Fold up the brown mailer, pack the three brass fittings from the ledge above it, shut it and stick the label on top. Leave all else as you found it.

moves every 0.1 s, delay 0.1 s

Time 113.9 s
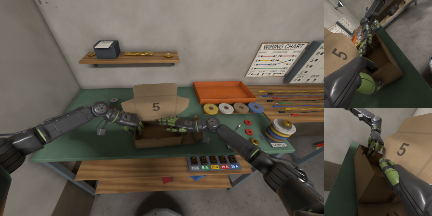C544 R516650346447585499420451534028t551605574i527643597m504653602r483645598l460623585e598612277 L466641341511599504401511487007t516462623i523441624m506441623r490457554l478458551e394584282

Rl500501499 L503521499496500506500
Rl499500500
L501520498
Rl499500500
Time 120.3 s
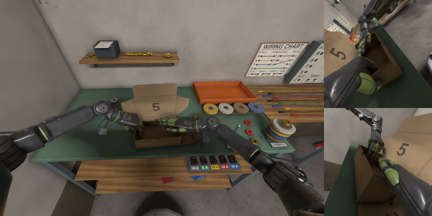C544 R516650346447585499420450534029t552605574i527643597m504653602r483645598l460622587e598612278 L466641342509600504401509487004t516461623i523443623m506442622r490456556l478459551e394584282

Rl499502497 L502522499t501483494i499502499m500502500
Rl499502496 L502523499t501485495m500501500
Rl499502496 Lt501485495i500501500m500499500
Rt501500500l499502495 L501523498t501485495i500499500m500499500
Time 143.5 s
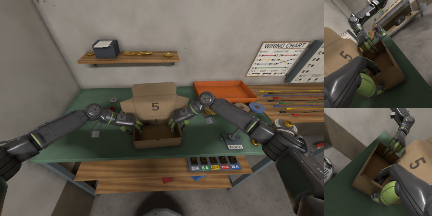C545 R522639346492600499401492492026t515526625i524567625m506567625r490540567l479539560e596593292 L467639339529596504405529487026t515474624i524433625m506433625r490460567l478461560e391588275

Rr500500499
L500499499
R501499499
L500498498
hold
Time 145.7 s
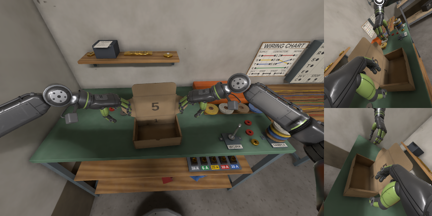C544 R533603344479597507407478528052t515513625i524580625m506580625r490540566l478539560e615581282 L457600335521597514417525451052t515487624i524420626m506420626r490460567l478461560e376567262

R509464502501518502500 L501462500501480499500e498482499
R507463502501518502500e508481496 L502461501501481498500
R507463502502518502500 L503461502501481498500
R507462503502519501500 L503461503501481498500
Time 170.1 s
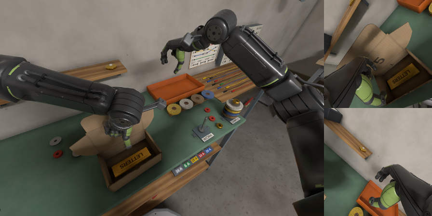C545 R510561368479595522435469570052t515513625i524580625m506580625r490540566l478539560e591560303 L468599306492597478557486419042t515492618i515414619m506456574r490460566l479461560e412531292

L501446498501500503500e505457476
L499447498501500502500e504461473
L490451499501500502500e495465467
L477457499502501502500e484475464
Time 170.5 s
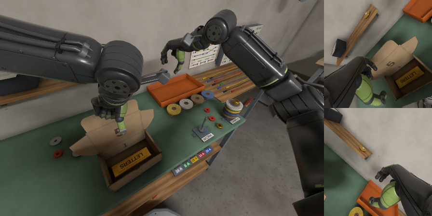C544 R510562368479595522435469570052t515513625i524580625m506580625r490540566l478539560e591560304 L467576305488597480557490418042t515492618i515414619m506456574r490460566l479461560e414512282

L462472499502502500500e467495468
L451488499502502499500
L446497500502502499500
L446498500502502499500
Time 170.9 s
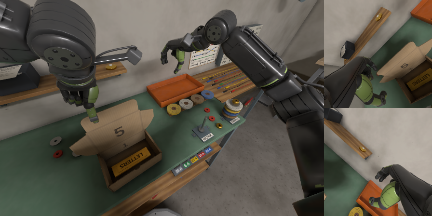C544 R510561368479595523436469570052t515513625i524580625m506580625r490540566l478539560e591560304 L450567305488598483555492417042t515492618i515414619m506456574r490460566l479461560e401508267

L447498500503502499500
L448498500503502500500
L449498500503502500500e467534466
L449497500502502499500e471536465
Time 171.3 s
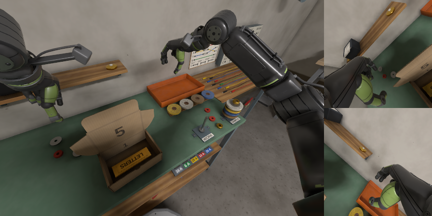C544 R510562368479595522435469570052t515513625i524580625m506580625r490540566l478539560e591560304 L428566306489599487552494415042t515492618i515414619m506456574r490460566l479461560e382522253

L448497500502502499500e476538467
L448498500503502500500e481540471
L448498501503502500500
L448498500502502500500
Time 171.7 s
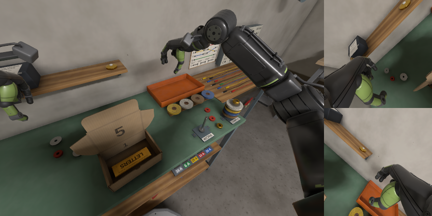C544 R510561368479595522435469570052t515513625i524580625m506580625r490540566l478539560e591560304 L405565306491599491550496413042t515492618i515414619m506456574r490460566l479461560e372539239

L448497500502502499500
L449497500503502499500
L449497501503502500500
L448497501503502500500
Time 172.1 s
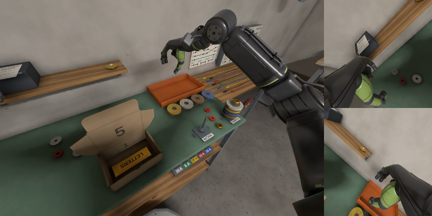C544 R510561369479595523435469570052t515513625i524580625m506580625r490540566l478539560e591560304 L381565307493600494547498412042t515492618i515414619m506456574r490460566l479461560e368553229

L449497501502502500500
L449497504502502500500
L452497512503502500500
L456496521503502500500
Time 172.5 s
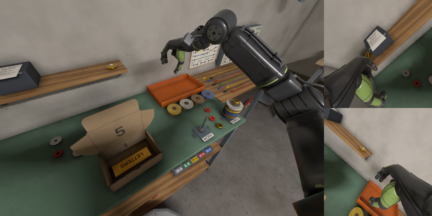C544 R510561369479595523435469570052t515513625i524580625m506580625r490540566l478539560e591560304 L359564309495600498544500410042t515492618i515414619m506456574r490460566l479461560e368558225

L462495531503502500500
L466495538503502499500e504471525
L468495540503502500500e507468529
L470494538503502500500
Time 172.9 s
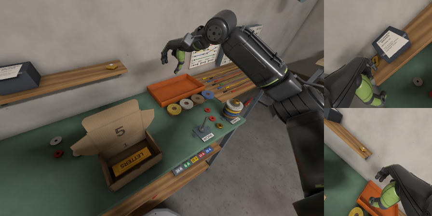C544 R510562369479595523435469570052t515513625i524580625m506580625r490540566l478539560e592560304 L342564323498600501541502409042t515492618i515414619m506456574r490460566l479461560e369550233

L476495531503501500500
L484495523
L493496512
L500497504
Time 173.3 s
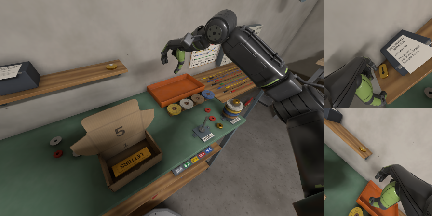C544 R510561368479595522435469570052t515513625i524580625m506580625r490540566l478539560e592560303 L332563335498600504540504408042t515492618i515414619m506456574r490460566l479461560e373540246

hold
hold
hold
hold
L502499500
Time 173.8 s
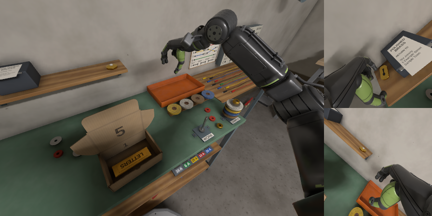C544 R510561368479595523435469570052t515513625i524580625m506580625r490540566l478539560e592560304 L331562336498600505540505408042t515492618i515414619m506456574r490460566l479461560e373540247

L501499501
hold
hold
hold
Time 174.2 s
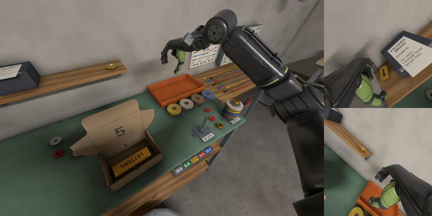C544 R510561368479595522435469570052t515513625i524580625m506580625r490540566l478539560e592560304 L331563336498600504540505408042t515492618i515414619m506456574r490460566l479461560e374539248

Lt500501501i500499501m500500501
L502498498t501505504i501494504m499499512
Lt503511506i505487506m498490532
Lt500515505i505486505m499461547
Lt498514502i506490502m501441537
Lt500508500i505496500m502455518
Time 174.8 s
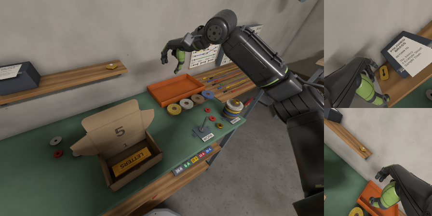C544 R510561368479595522435469570052t515513625i524580625m506580625r490540566l478539560e592560304 L331563336498600504540505408065t517503624i519401625m505446608r490460566l479461560e374539248

Lt500504499i503497499m502474502
Lm500489499
Lm500493500
L501502500500501500500t499491501i500510500m500507500
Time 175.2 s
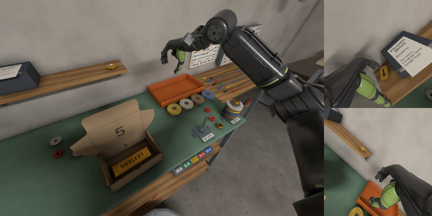C544 R510561368479595522435469570052t515513625i524580625m506580625r490540566l478539560e592560304 L331563336498600504540505408096t516512623i523398625m506397625r490460566l479461560e374539248

L500507502498501499500m500512500
L500510503497500499500m500511500
L500511504497500499500t500495500
L500513503498500499500t500496501
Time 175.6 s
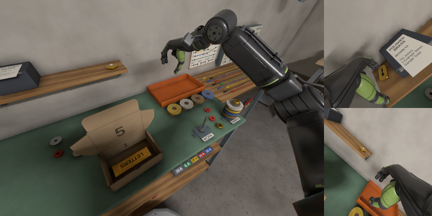C544 R510561368479595523435469570052t515513625i524580625m506580625r490540566l478539560e592560304 L331566337499600502539502408081t515503624i523408626m506406625r490460566l479461560e374540250

L501516500t500489501i500504500m500505500r500499498l500500498
L501516498t500497500i500501500m500501500r499500500l500501500
L501514498t500493500i500503500m500503500r500500499l500500499
L502510499500500500500t500504499i501498500m500498500r500500501l500500501
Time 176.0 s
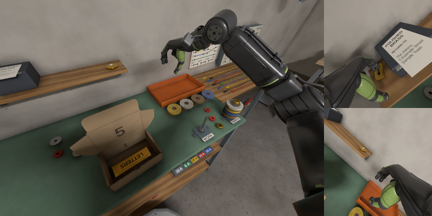C544 R510561368479595522435469570052t515513625i524580625m506580625r490540566l478539560e592560303 L331573338500600500539500408070t515495625i523410625m506410625r490460565l478461559e374542251

L502508498
L502506498
Li500498500
Lm501498501
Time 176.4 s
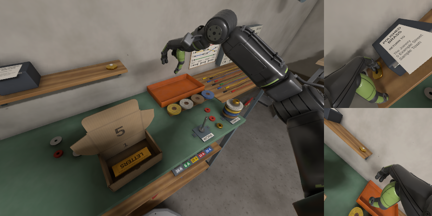C544 R510561369479595523436469570052t515513625i524580625m506580625r490540566l478539560e591560304 L330575339500600501540501408075t515498624i524408625m506409625r490460566l478461560e373544250

hold
hold
L503505497498499499500m501497501
L504504495498498499500i500499500
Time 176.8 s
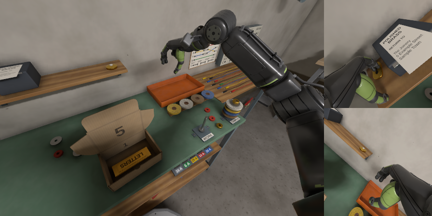C544 R510561369479595523435469570052t515513625i524580625m506580625r490540566l478539560e591560304 L330576339499600502540502408075t515499624i524408626m506409625r490460566l478461560e373544250

L506504493498497499500m501497501
L508504491498496499500
L509504490498496499500i500501500
L509504489498496499500m501504501
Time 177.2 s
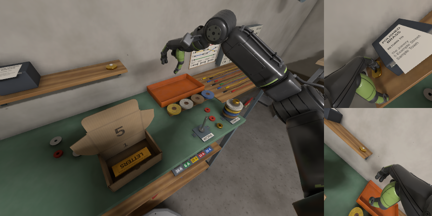C544 R510561369479595522435469570052t515513625i524580625m506580625r490540566l478539560e591560304 L332576337499600502544502410079t515499624i524407625m506403625r490460566l478461560e372545246

L509504488497495499500m501507501
L508504488497495499500m501509501
L507504490498496499500i500501500m500510501
L505504492498497498500m500511501
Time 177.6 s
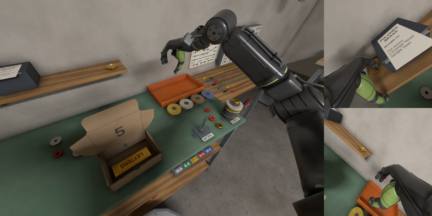C544 R510561368479595522435469570052t515513625i524580625m506580625r490540566l478539560e591560304 L335576333498600502550503414079t515499624i524408625m507402625r490460566l478461560e370547240

L503501494m499511501e501495500
L502497496m499511501
L501494497
L500490500499501499500m499502500
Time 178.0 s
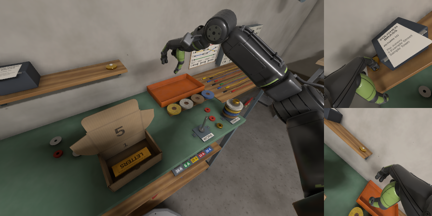C544 R510561368479595522435469570052t515513625i524580625m506580625r490540566l478539560e591560304 L336575332499600501552501415075t515499624i524408625m507410626r490460566l478461560e370546240

L497487507501505501500m500496499
L493487513502510501500m500494499
L490488517502513502500
L490490517503512502500
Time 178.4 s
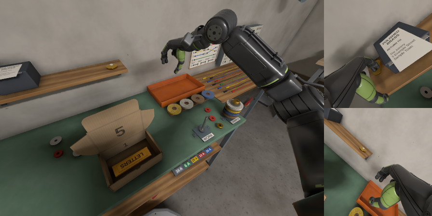C544 R510561368479595523435469570052t515513625i524580625m506580625r490540566l478539560e592560304 L335571335500600502545502411075t515499624i524408625m506410625r490460566l478461560e372543244

L494493510502507501500
L499496502501503501500
hold
hold
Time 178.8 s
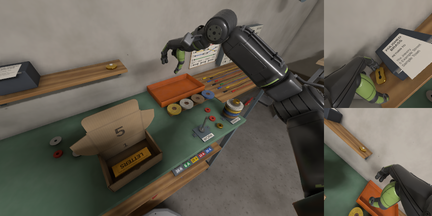C545 R510561368479595522435469570052t515513625i524580625m506580625r490540566l478539560e592560303 L331569340498600505534505406076t515499624i524408625m506408625r490460566l478461560e374541250

hold
hold
Li500499500m500501500
Lt500503500i498495500m499512499
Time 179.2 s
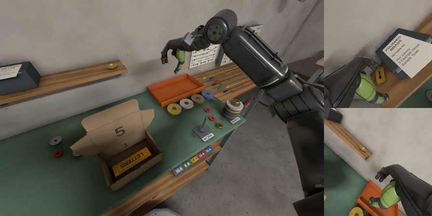C544 R510561368479595523435469570052t515513625i524580625m506580625r490540566l478539560e592560304 L331569340498600505534505406076t515499624i524408625m506408625r490460566l478461560e374541251

Lt500508500i495491500m498537481
Lt500512499i493489499m499544462
Lt500510499i494492498m501533457
hold
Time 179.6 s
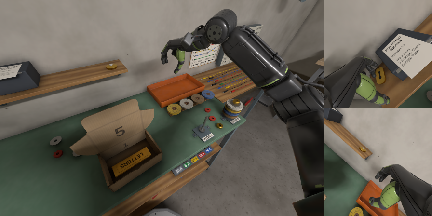C544 R510561368479595522435469570052t515513625i524580625m506580625r490540566l478539560e592560304 L331569340498600505534505406070t515509624i518397625m505450597r490460566l478461560e374541251

hold
Lm501501494
Lm500500495
L501499501499499499500
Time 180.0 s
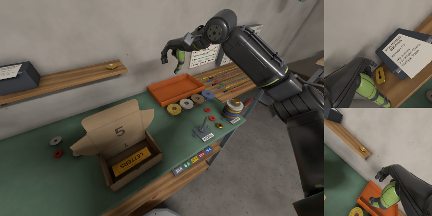C544 R510561368479595522435469570052t515513625i524580625m506580625r490540566l478539560e592560304 L331569340498600505534505406071t515512623i516395624m506457578r490460566l478461560e374541251

L501500507497496499500
L501503510496494499500
L501509509497496499500
L500513505
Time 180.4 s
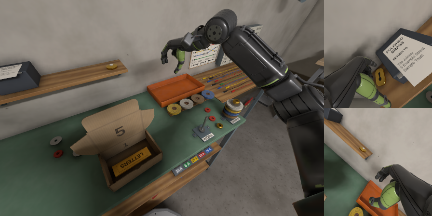C544 R510561368479595523435469570052t515513625i524580625m506580625r490540566l478539560e592560304 L331570343500600501539501408071t515512623i516395624m506457574r490460566l478461560e377539257

L500512502
L500511499
L502512498
L503510498
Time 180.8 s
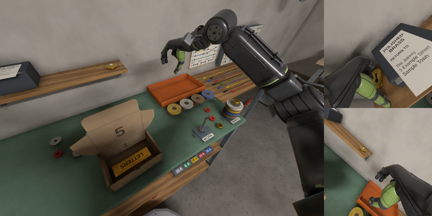C544 R510561368479595522435469570052t515513625i524580625m506580625r490540566l478539560e592560303 L331576345500600500540500408071t515512623i516395624m506457574r490460566l478461560e377541258

L502505499
hold
hold
hold
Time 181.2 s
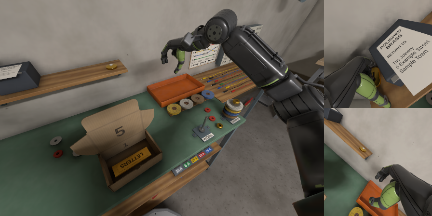C544 R510561368479595523435469570052t515513625i524580625m506580625r490540566l478539560e591560304 L331578345500600500540500408072t514513623i515395624m506457574r490460566l478461560e376543258

L501502498
L501504498t501499500
hold
Lt502499501
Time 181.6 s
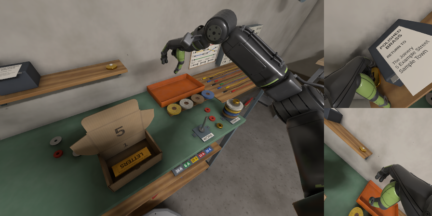C544 R510561368479595523435469570052t515513625i524580625m506580625r490540566l478539560e591560304 L331579345500600500540500408073t514513622i515394623m506457574r490460566l478461560e376543258

hold
hold
Li500502500
Lt503498501i501503501
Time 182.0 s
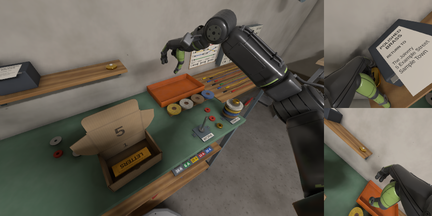C544 R510561368479595522435469570052t515513625i524580625m506580625r490540566l478539560e591560304 L331579345500600500540500408072t514513623i515394623m506457574r490460566l478461560e376543258

L501502495i501504501
L502500492i501505502
L502500490i500507502
L502501488i500507502
L503502486i500507502
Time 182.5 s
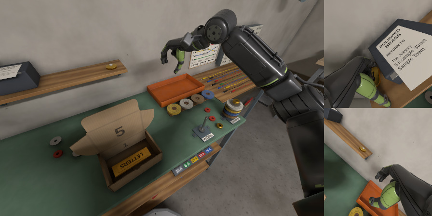C544 R510561368479595522435469570052t515513625i524580625m506580625r490540566l478539560e591560304 L331578343500600500540500408069t516510624i516397624m506457574r490460566l478461560e375543255

L503502486t501501500i500507502e495500485
L503502486t500502500i500507502e495502487
L502503487e496502488
L502503489t499502499i500506501e497502491
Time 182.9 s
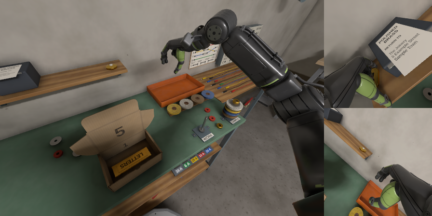C544 R510561368479595523435469570052t515513625i524580625m506580625r490540566l478539560e591560304 L332578339500600501540501408068t517511624i515401625m506457574r490460566l478461560e373544249

L501502491e498503495
L501500495t498500500
L500498499
L500493501
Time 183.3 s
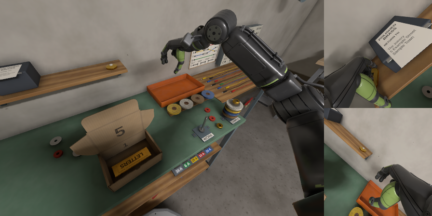C544 R510561368479595522435469570052t515513625i524580625m506580625r490540566l478539560e591560304 L332578336500600501540501408069t516513623i515401625m506457574r490460566l478461560e372545246

L500487501499501500500
L498481502501506500500i500499500
L495478502503510501500i500491498
L493477501503512501500i500489498
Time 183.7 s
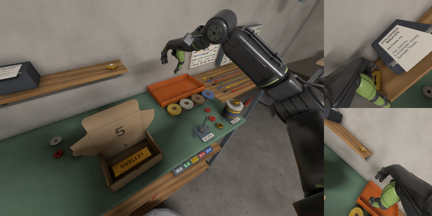C544 R510561368479595522435469570052t515513625i524580625m506580625r490540566l478539560e592560304 L331574338500600501536501407066t515512623i516406626m506457574r490460566l478461560e373542249

L493479501502512501500
L497487501501507501500
hold
Li500498499
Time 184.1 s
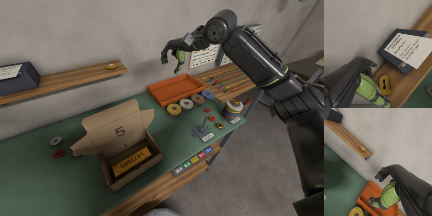C544 R510561368479595523435469570052t515513625i524580625m506580625r490540566l478539560e592560304 L328566339499600505521505402071t515512623i516397624m506457574r490460566l478461560e377539256

hold
hold
hold
L502499498
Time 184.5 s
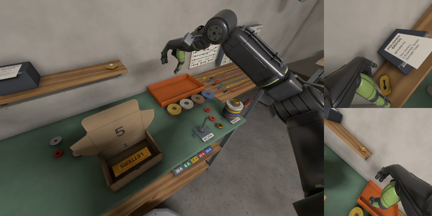C544 R510561368479595523435469570052t515513625i524580625m506580625r490540566l478539560e592560304 L328566339499600505521505402070t515512623i516399625m506457574r490460566l478461560e377539256

hold
hold
L502498498
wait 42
Lm500500501
Li503496499m500498514
Li506496499m499486535
Li507496499m499456547
